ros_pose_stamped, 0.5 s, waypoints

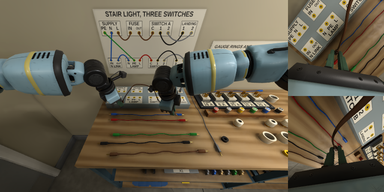R 504 -141 86, 7 -35 -93, 89 -40 22, 12. L 545 121 103, 25 -21 -94, -87 -48 -12, 12. Base. Head 0 42. Camera 194 0 465, 74 0 -67, 0 -100 0
right_pose: {position: {x: 0.5044, y: -0.1405, z: 0.0858}, orientation: {x: 0.833, y: 0.522, z: -0.065, w: 0.172}}
right_gripper: {position: 0.0125}
left_pose: {position: {x: 0.5447, y: 0.1211, z: 0.1034}, orientation: {x: 0.845, y: -0.509, z: 0.164, w: 0.029}}
left_gripper: {position: 0.0125}
base: {forward: 0.0000, left: 0.0000, turn_left: 0.000}
head: {pan: 0.001, tilt: 0.732}

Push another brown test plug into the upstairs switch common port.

right_pose: {position: {x: 0.5561, y: -0.1353, z: 0.1123}, orientation: {x: 0.917, y: 0.369, z: 0.139, w: 0.058}}
right_gripper: {position: 0.0004}
left_pose: {position: {x: 0.6197, y: 0.0694, z: 0.1246}, orientation: {x: 0.911, y: -0.278, z: 0.299, w: 0.054}}
left_gripper: {position: 0.0005}
base: {forward: 0.0000, left: 0.0001, turn_left: 0.000}
head: {pan: 0.000, tilt: 0.732}
